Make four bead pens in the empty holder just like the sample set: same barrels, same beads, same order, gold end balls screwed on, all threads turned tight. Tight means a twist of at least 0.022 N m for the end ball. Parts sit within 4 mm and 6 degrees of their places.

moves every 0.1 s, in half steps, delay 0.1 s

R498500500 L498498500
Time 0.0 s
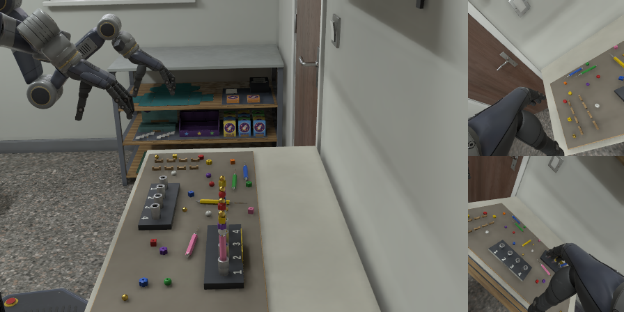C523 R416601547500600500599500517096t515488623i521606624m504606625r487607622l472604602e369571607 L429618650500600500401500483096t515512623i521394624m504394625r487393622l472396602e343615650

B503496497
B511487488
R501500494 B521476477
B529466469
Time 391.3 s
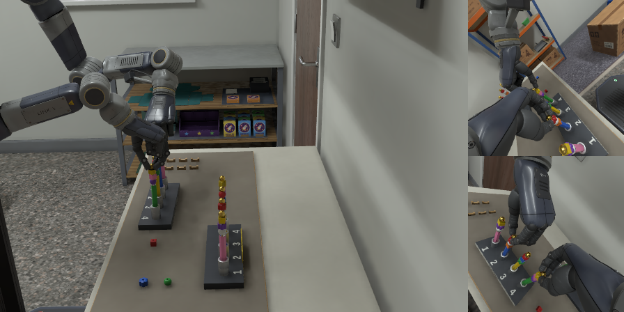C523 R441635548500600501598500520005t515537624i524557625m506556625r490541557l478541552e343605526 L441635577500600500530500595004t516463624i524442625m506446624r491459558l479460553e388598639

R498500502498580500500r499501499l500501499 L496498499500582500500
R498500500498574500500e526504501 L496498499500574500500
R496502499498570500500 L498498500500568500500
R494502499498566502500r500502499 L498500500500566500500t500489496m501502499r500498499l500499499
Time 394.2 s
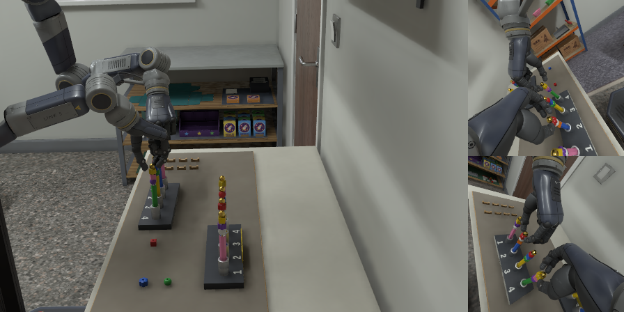C523 R441635549501600500566500575019t515530625i524563625m507564626r490541564l478539558e354607515 L440635577499600500466500594018t515470624i524437625m506437625r490460564l478461556e368606632

R496500497500410502500e593488408 L498500500502412498500r500500502l500500503
R496502497500410502500 L496500499502412498500
R494502497500410502500l501500501 L496500499500412500500
R496502499500410502500e603458438 L496500497500412500500l501500501
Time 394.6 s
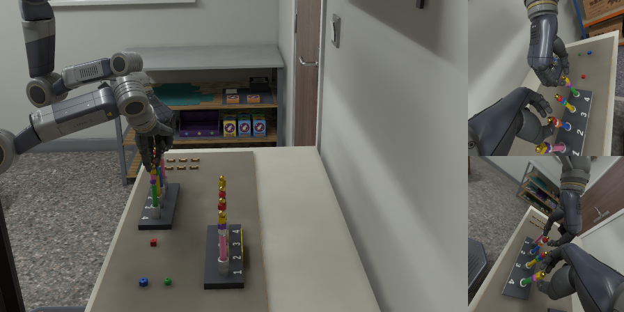C523 R441634548501600500503500600019t515530625i524563625m507564626r490541566l478540559e374602497 L440635577499600500414500551018t515470624i524436625m506437625r490460566l478461559e352607623

R496502499500412502500 L496500497502414500500
R498500498500414502500 L498502500502416500500
R498500500500416500500 L498502500502416500500
R498500500500436500500 L500500502500434498500
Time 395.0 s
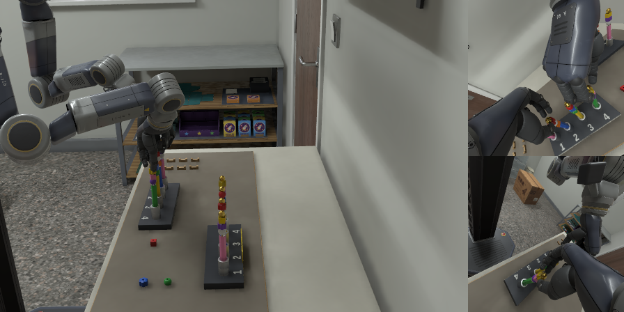C523 R441635548500600500441500580019t515530625i524563625m507564626r490541566l479539560e395592491 L440635576499600500401499489018t515470624i524436625m506437625r490460566l479461559e360607627

R498500500500470502500 L500498502500468498500
hold
hold
L496498499502500500500
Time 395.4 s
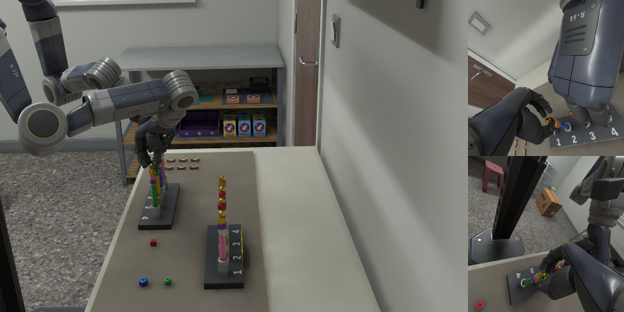C523 R441635548500600500430500572019t515530625i524563625m507564626r490541566l479539560e399590492 L440635576500600500403500475018t515470624i524436625m506437625r490460566l479461559e365607627

hold
hold
hold
R500498502t500505500i500497500m500495500 L495500503t500497500i500505500m500504500
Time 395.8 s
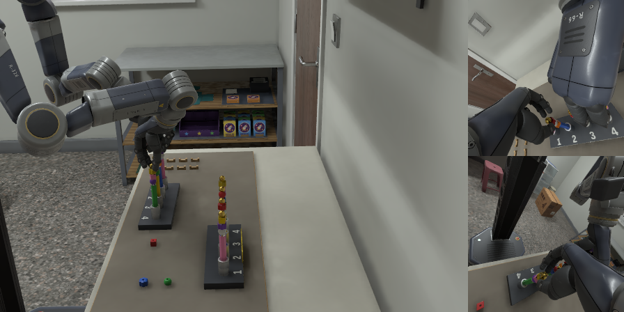C523 R441635548499600500431500572019t515530625i524563625m507564626r490541566l479539560e399590492 L441635576500600501403500475018t515470624i524436625m506437625r490460566l479461559e366607627

R499498504t500506500i500496500m500494500 L493500505t500496500m500505500
Rt500506500i499496500 Lt500496500i500506500m500505500
R498500502500502498500t500506499i499495500m500494499 L498498502500504500500t500496500i500506500m500506500
R496500499500514498500t500500499i500495500m500499499 L502498500500514500500t500496500i500506500m500505500
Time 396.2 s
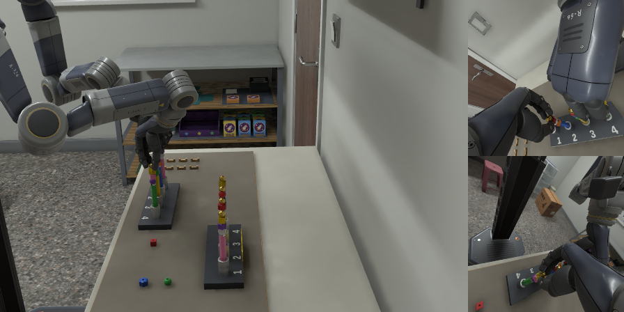C523 R441635549500600500431500572009t516535625i524558625m507559626r490541566l479539560e399590492 L440635577500600501403500476009t516466624i524442626m506442626r490460566l479461559e364607627

R494500497500530500500i500495500e472514489 L503500496498530500500t499501500i499506500m500503500
R496498497500554500500t500505499i500500499m499497499 L498500498498554500500t500495498i499502498m500502498
R496498499500574500500t501511498i499499499m499495499r500500498l500500498 L498500500500574500500t501489496i498503498m500503497r500500497l500500498
R496498501500584500500t501514496i499499499m499494498r500500497 L498500502500582500500t502483494i499504497m500505497
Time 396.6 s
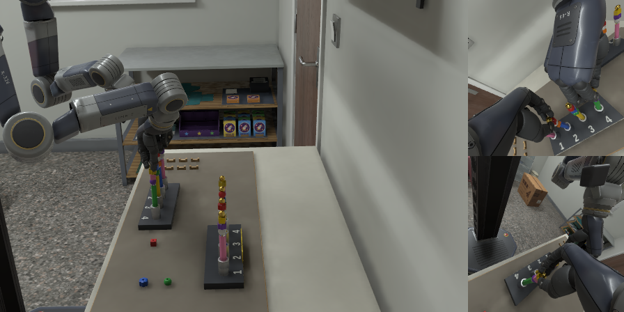C523 R441635548500600500464500593007t516535625i524556625m506558626r490541565l479539559e387596491 L440635576499600500401499514006t516466624i524445625m506444625r490460566l479461559e354607624

R498500502500586500500t501514496i499496499m500493497l500500497 L498498502500586498500t501485495r500500497l501500497
R500500502500588500500t501514495i499495498m500491496r500500497 L500498502500590498500t500487496i499507497r500500497l501500497
R500500502498590500500t500513495r500500497l501501498 L500500502500592500500i498508497m499505498r500500497
R500500502498590500500l501501498 L498500502498592500500r500500497l500500498e571494544
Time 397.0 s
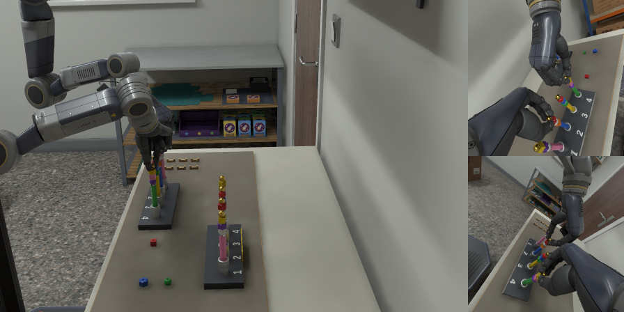C523 R441635548500600500531500595004t516537624i523555624m507558626r490540562l479540556e366605502 L440635576500600501431499573004t517464624i525444625m506445624r490460562l479461555e357607626

R498500502500590500500r500500497l501501498 L498498500498592500500m499504499r500500497l500500498
R498500500498592500500l500500498 L498500502500592500500
R498500500498592500500 L496500499500594502500t499488496r500499497l500499498
R496500501498590500500m499490496r500501497l500500498e438486572 L496500499500594502500
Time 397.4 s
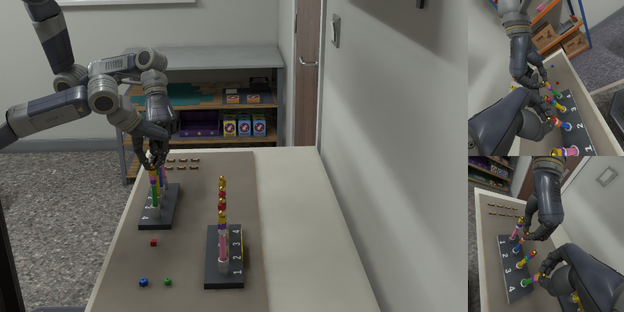C523 R441635548500600501585500552004t516537624i523555624m507558626r490540559l479540554e348606521 L441635577500600501495499600004t516464624i524444625m505446624r491460559l479460553e377603637

R496500501498590500500 L498500500500592502500
R498500500498592500500e475486548 L498500500500592502500m501503499r499499499l500499499
R496502501498592500500i499497499r499501499l500501499 L496500499500592500500
R496502501498590502500e502480574 L498500500500592500500
